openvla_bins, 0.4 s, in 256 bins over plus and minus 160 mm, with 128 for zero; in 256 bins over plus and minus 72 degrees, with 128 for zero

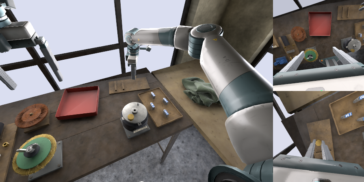R -17 -100 819, 0 69 72, -14 71 -69, 25. L -325 -33 400, 0 70 71, 96 -21 21, 128. Base. Camera 1387, 0 -70 -72

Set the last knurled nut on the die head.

132 126 52 128 75 74 0 128 128 128 128 128 128 255 128 128 128
